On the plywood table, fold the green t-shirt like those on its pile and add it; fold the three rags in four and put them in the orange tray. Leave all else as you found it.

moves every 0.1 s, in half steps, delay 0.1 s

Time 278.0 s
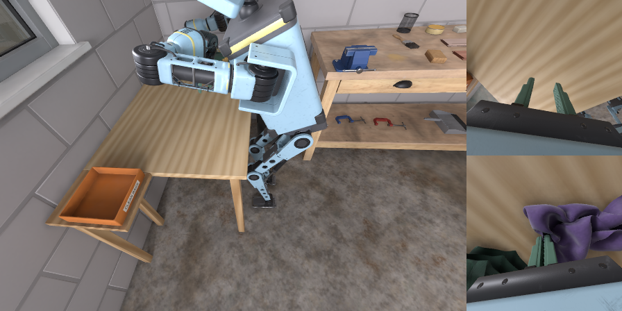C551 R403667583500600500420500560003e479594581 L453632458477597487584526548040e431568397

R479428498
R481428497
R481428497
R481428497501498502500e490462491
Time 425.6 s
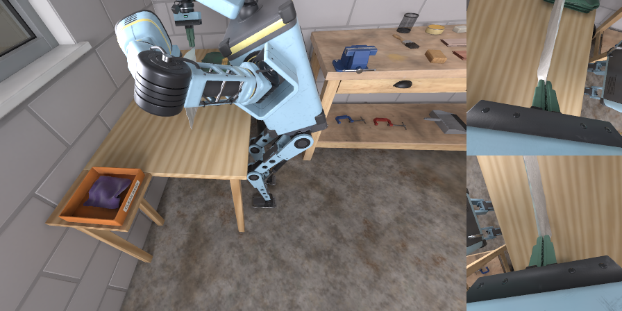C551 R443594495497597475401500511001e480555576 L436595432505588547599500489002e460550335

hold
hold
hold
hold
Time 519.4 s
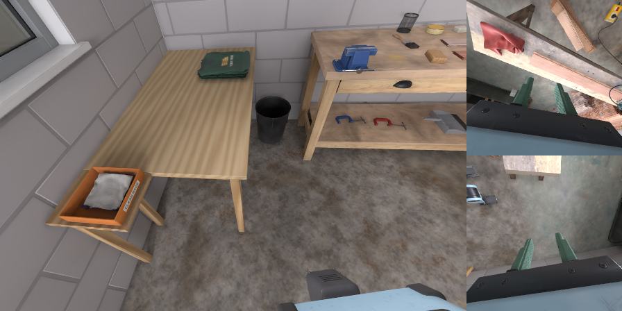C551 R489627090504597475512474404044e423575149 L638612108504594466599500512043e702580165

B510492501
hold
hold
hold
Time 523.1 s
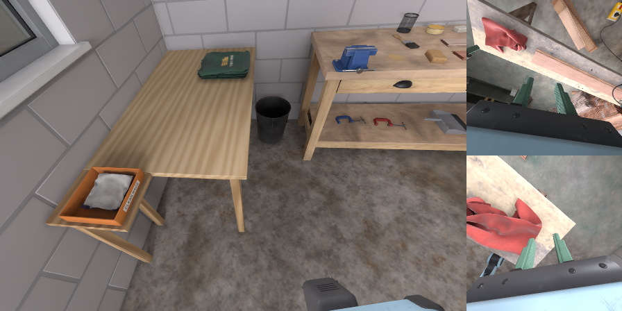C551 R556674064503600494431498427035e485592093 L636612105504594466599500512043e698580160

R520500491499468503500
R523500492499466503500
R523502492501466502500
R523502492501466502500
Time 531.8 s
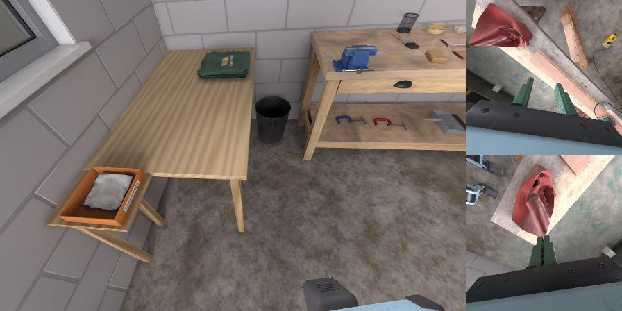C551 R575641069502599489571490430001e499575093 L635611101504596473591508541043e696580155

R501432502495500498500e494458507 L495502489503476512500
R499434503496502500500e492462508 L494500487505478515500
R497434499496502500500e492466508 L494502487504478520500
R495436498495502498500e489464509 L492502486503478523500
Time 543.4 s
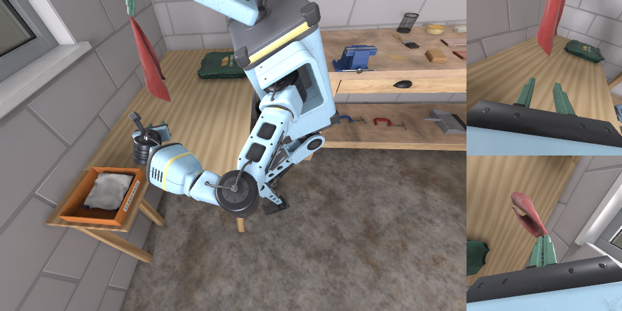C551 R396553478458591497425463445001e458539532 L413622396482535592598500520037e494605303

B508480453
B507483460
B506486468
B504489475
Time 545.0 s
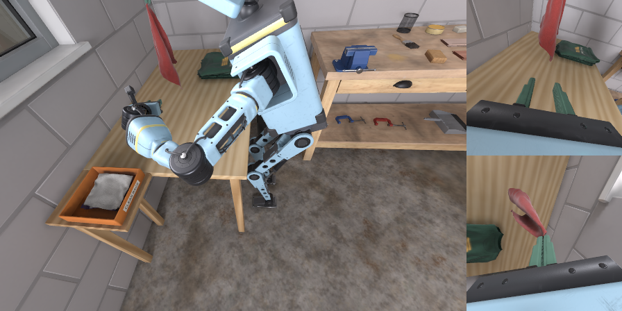C551 R401553513458591505416463460001e473539559 L403622430498534594600500502037e462605328

hold
hold
hold
hold
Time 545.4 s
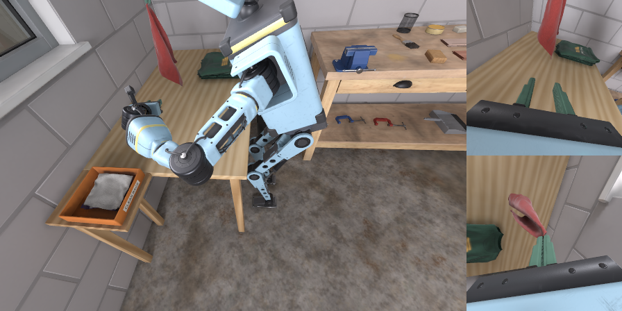C551 R401553513458591505416463460001e473539559 L403622430498534594600500502037e462605328

hold
hold
hold
hold
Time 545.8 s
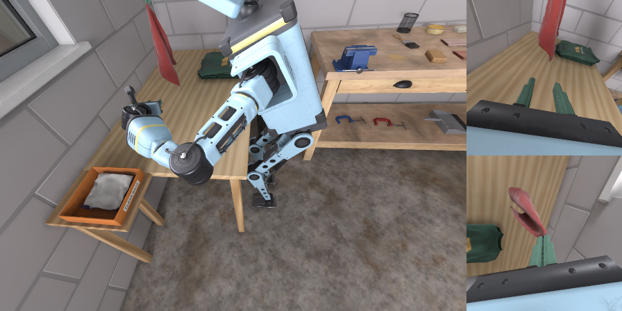C551 R401553513458591505416463460001e473539559 L403622430498534594600500502037e462605328

hold
hold
hold
hold
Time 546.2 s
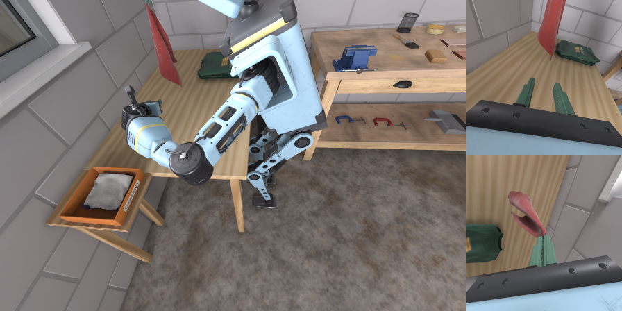C551 R401553513458591505416463460001e473539559 L403622430498534594600500502037e462605328

hold
hold
hold
hold
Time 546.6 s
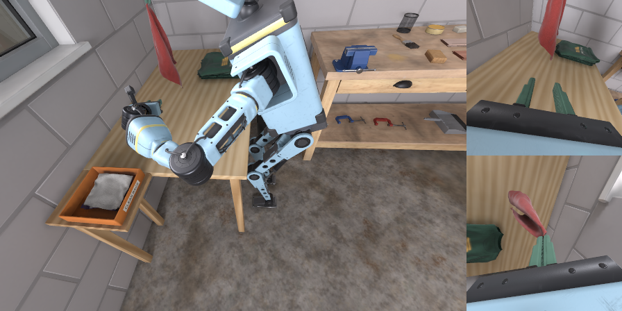C551 R401553513458591505416463460001e473539559 L403622430498534594600500502037e462605328

hold
hold
hold
hold
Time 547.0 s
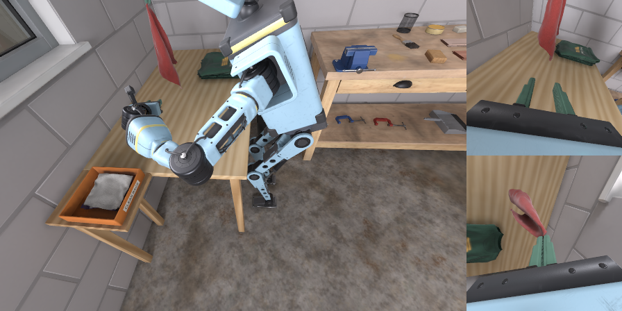C551 R401553513458591505416463460001e473539559 L403622430498534594600500502037e462605328

hold
hold
hold
hold
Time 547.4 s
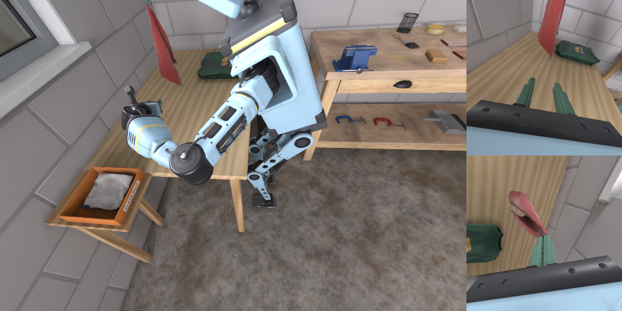C551 R401553513458591505416463460001e473539559 L403622430498534594600500502037e462605328

hold
hold
hold
hold
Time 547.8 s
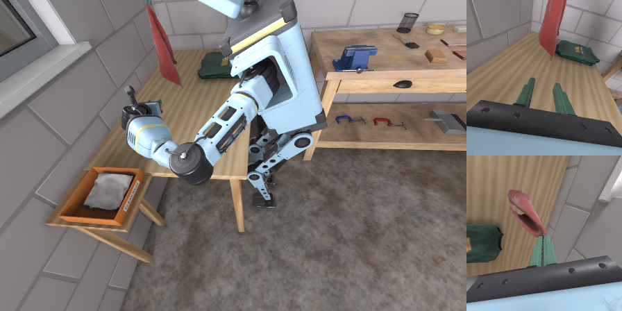C551 R401553513458591505416463460001e473539559 L403622430498534594600500502037e462605328

hold
hold
hold
hold
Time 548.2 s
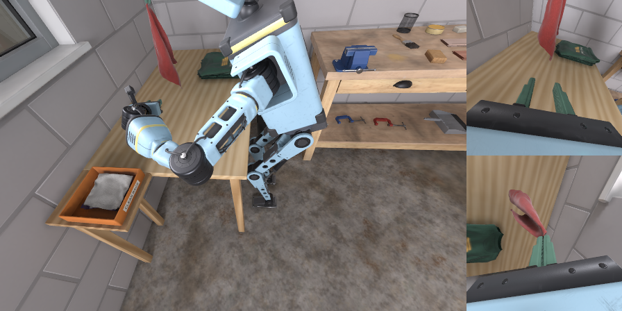C551 R401553513458591505416463460001e473539559 L403622430498534594600500502037e462605328

L498498521504500500500
L495496544511502500500
L493496569517504499500
L492494582522502501500
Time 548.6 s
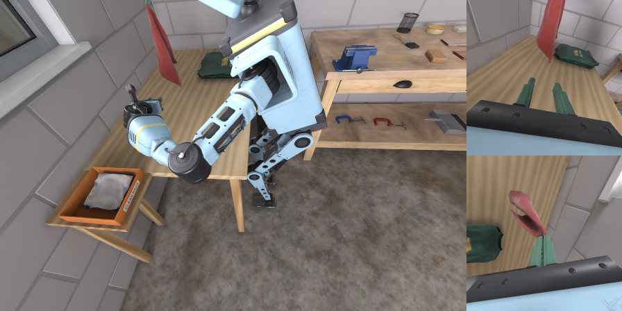C551 R401553513458591505416463460001e474539558 L403621436499530596600500501037e460607330

L493494588524502500500
L492494586524504500500
L493494578522504499500
L493496564517502499500
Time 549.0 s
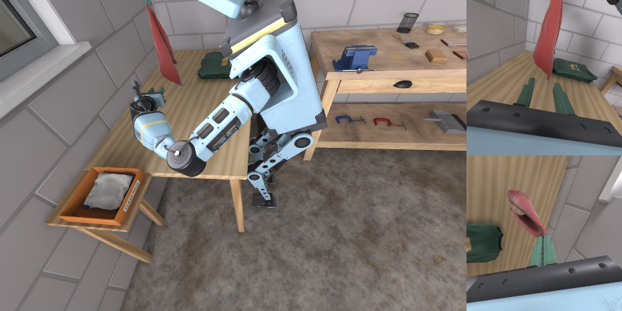C551 R401553513458591505416463460001e473539559 L401620455502512599600500498037e453617342

L495496548513500501500
L497496534509500500500
L499498518504500500500
hold
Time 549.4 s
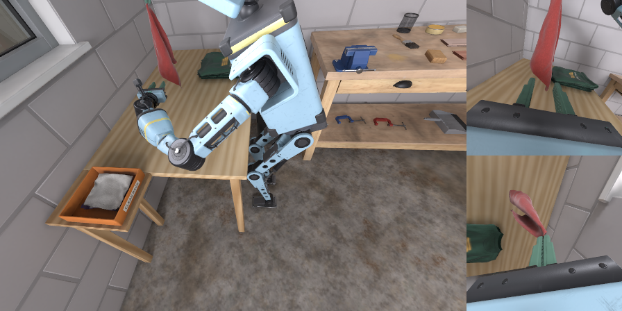C551 R401553513458591505416463460001e473539559 L400619464503504600600500497037e450624352

hold
hold
hold
hold
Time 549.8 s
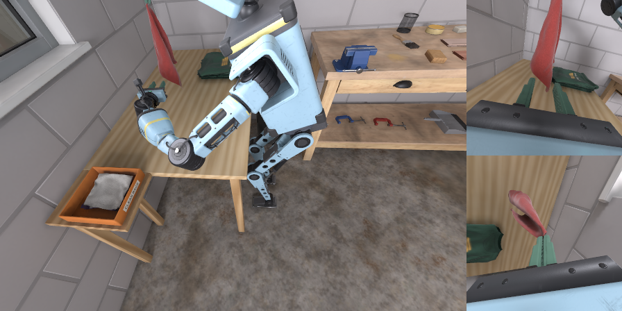C551 R401553513458591505416463460001e473539559 L400619465503503600600500497037e450624353

hold
hold
hold
hold
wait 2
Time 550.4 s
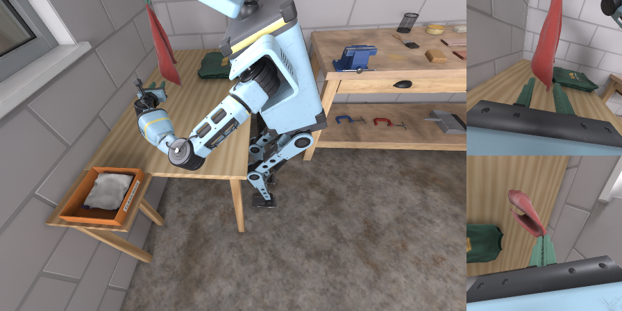C551 R401553513458591505416463460001e473539559 L400619465503504600600500497037e450624353

hold
hold
hold
hold
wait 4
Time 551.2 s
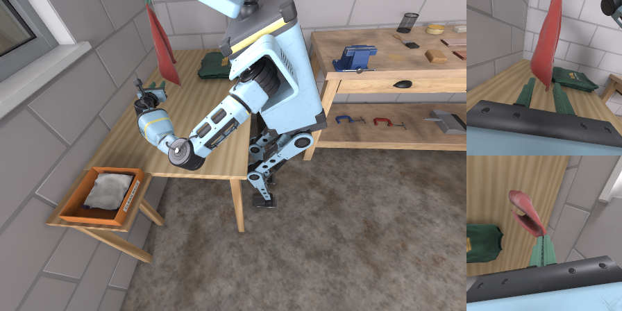C551 R401553513458591505416463460001e473539559 L400619464503504600600500497037e450624353

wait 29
R500500500500502500500
R500500500498504501500
R500500500498506501500
R500500500496506500500
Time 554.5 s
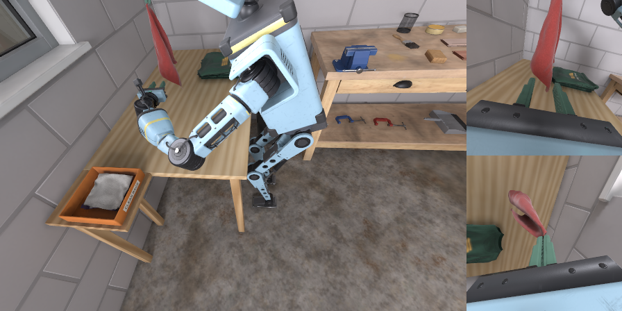C551 R400553513458591505416463461001e474539558 L400619464503504600600500497037e450624353

R500500500496508500500
R500500500496510500500
R500500500496512500500
R500500500494514501500
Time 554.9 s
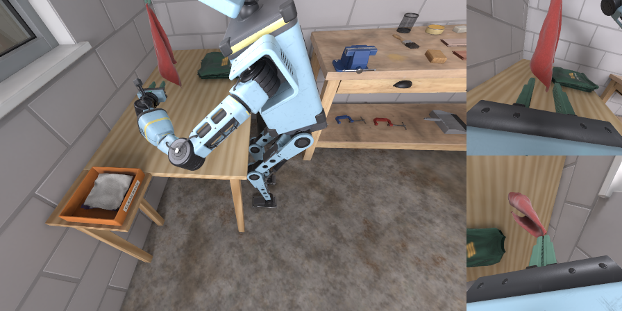C551 R400553513458591505414462467001e473539558 L400619465503504600600500497037e450624353

R500500500492518501500
R500500500492520501500
R500500500490522502500
R498502501489522500500
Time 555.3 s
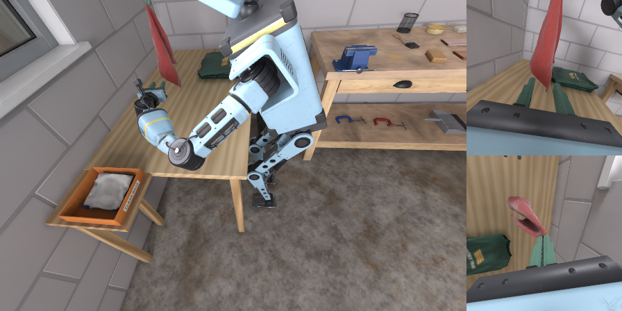C551 R400553513458591505411460480001e473538558 L400619465503504600600500497037e450624353

R498502501489524500500
R500502500487528501500
R500500500487530501500
R500500500487530501500
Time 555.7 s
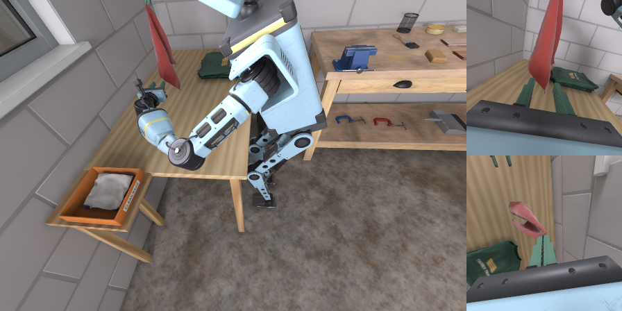C551 R400553513458591505409458501001e473538558 L400619465503504600600500497037e450624353

R500500500486530502500
R500500500486532502500
R498500501486534502500
R498500501486534502500
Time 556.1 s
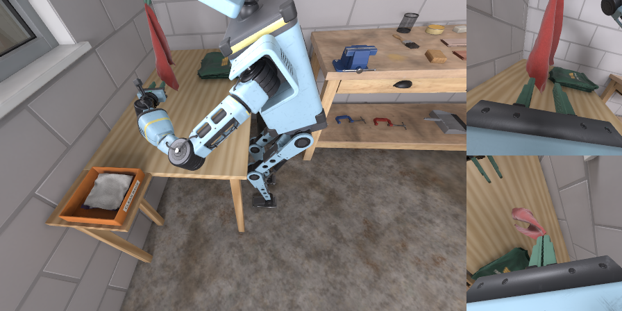C551 R400553513459591505413459526001e474538558 L400619465503504600600500497037e450624353

R500500500484534503500
R500502500483534501500e507494501
R500502500485534500500 Le497494499
R500500500486534502500
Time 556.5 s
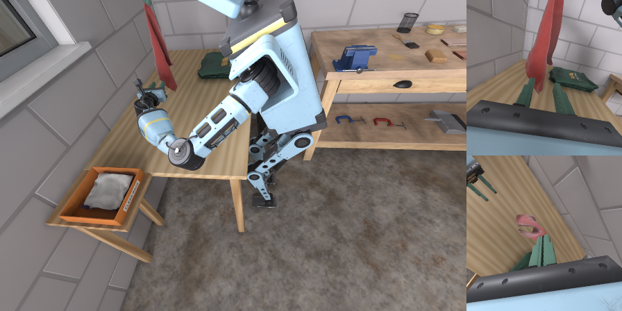C551 R400553513459591505423462552001e474538558 L400619465503504600600500497037e450624353

R498500501486534502500
R499502503486532502500
R500502500486532502500
R500502500486530502500
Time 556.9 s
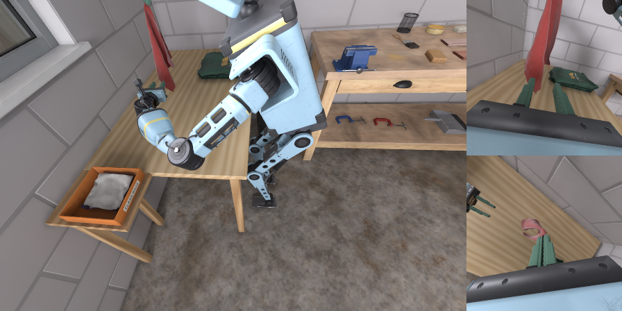C551 R400554514459591505439468573001e474537558 L400619464503504600600500497037e450623352

R500500500487528501500
R498500501487528501500
R500500500487526501500
R500500500489524500500
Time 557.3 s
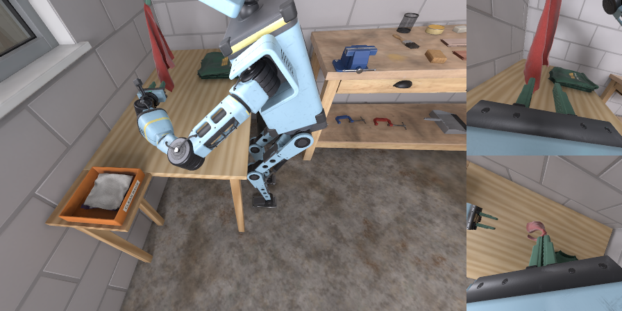C551 R400554514459591505457476587001e475537558 L400619464503504600600500497037e450623352

R500500500489522500500
R500500500492520501500
R500502500492518501500
R500500500494516501500
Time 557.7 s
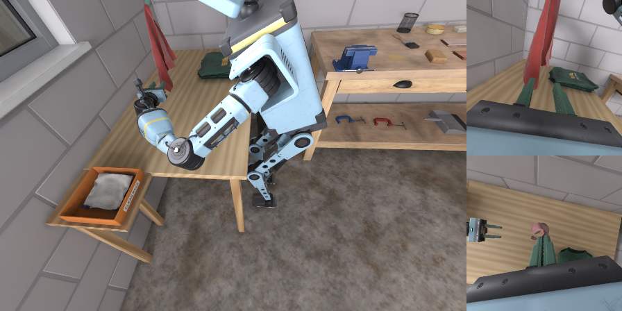C551 R400554514459591505473483595001e475537558 L400619464503504600600500497037e450623352

R498500501494512501500
R500500500496510500500
R500500500496510500500
R500500500496508502500
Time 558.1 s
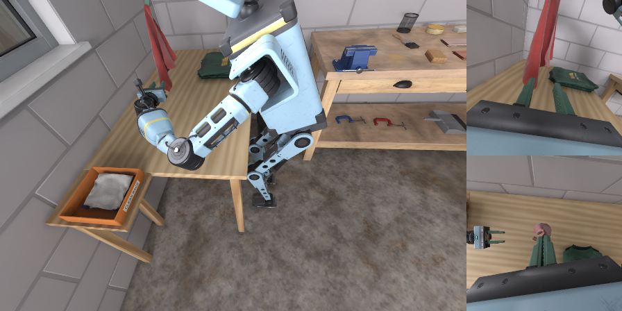C551 R400554514460591505483487598001e475537558 L400619464503504600600500497037e450623352

R500500500498506501500
hold
hold
R500500500498502501500
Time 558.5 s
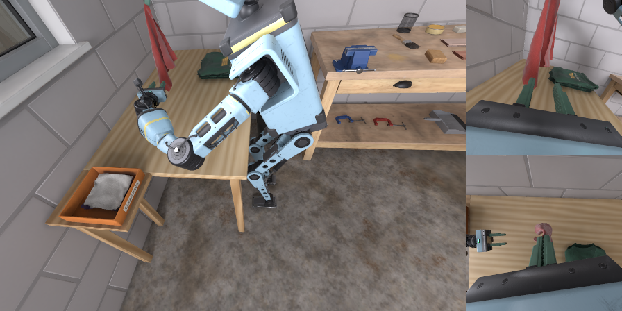C551 R400554514460591505487489599001e475537558 L400619465503504600600500497037e450623352

hold
hold
hold
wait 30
L502500510
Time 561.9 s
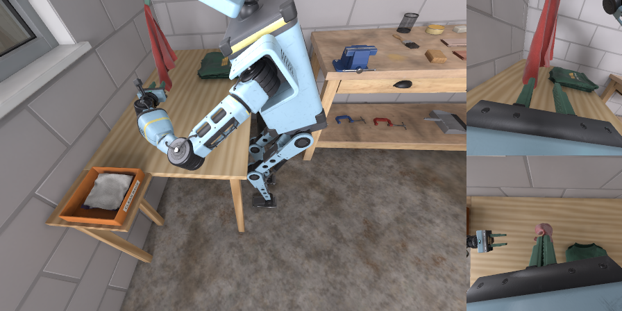C551 R400554514459591505488490599001e475537558 L400619464503504600600500497037e450623352

L507498521
L512496532
L512496538
L511496541
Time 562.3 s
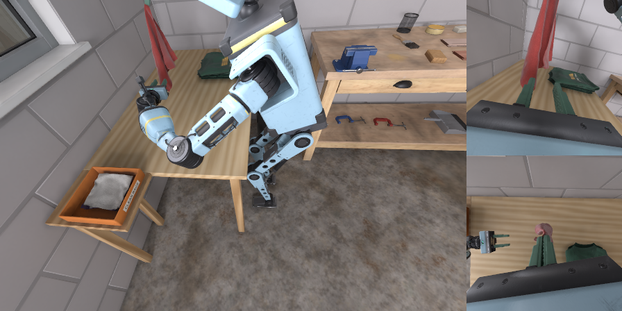C551 R400554514459591505488490599001e475537558 L402618469503504600600500497037e449623354

L511496541500498500500
L510496543
L508498542
L506500543
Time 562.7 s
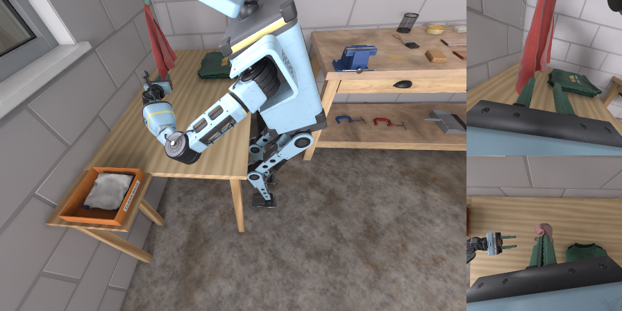C551 R400554514459591505488490599001e475537558 L404618479502504600600500498037e446623359

L505500541500498500500
L503498542
L501498543
L500500544
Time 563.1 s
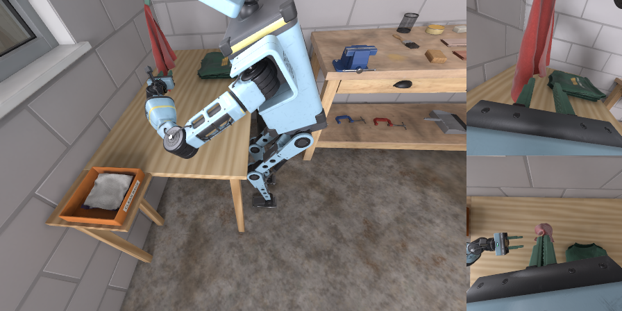C551 R400554514459591505488489599001e475537558 L405618488501503600600500499037e444623366

L500500544
L500500544
L501500543
L501500543
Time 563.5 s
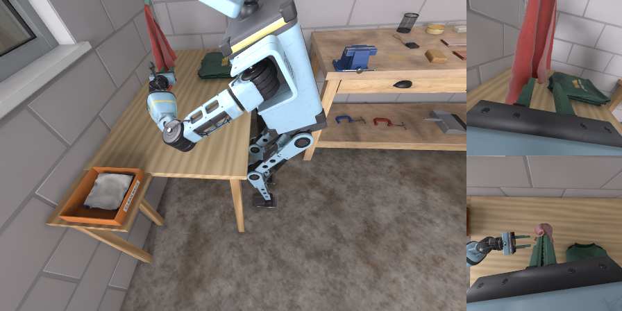C551 R400554514459591505488490599001e475537558 L405618498501504600600500499037e441622374

L501500543
L501502537e492494532
L500506530e494496527
L501508522
